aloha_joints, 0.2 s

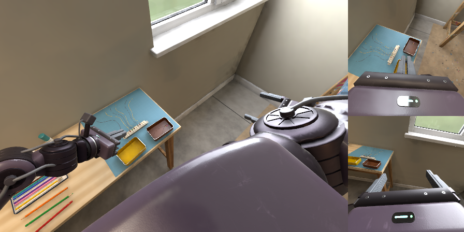R joints 45 128 -135 113 63 34 -113, 211 -514 226, 94 15 -32, 23 -95 21, 110. L joints 44 45 -59 124 -50 -24 -107, 419 -33 209, 31 -68 -67, -91 -41 0, 3. Torso joints 790. Base. Camera 110 -44 690, 45 -32 -83, -58 -81 0
[0.759, 0.784, -1.031, 2.171, -0.880, -0.427, -1.871, 0.03, 0.789, 2.227, -2.356, 1.979, 1.100, 0.593, -1.971, 1.00, 0.790, 0.000, 0.000, 0.000]

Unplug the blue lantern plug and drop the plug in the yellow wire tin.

[0.723, 0.823, -1.043, 2.142, -0.842, -0.402, -1.938, 0.00, 0.790, 2.226, -2.356, 1.977, 1.100, 0.593, -1.970, 1.00, 0.790, 0.000, 0.000, 0.000]
